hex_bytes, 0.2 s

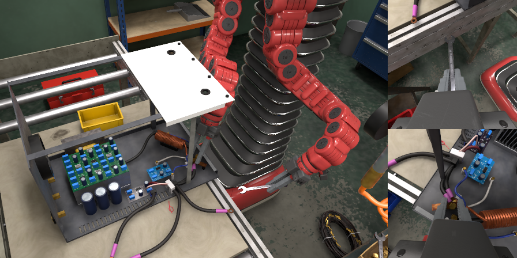R 53 852 688, -30 86 -41, -81 0 58, 21. L 310 894 609, -59 81 -3, -6 0 100, 9. Camera 916, 4 72 69, 100 -6 0

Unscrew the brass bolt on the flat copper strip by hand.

8007F380071480598CBD57FE8007FF8008007FFFFF
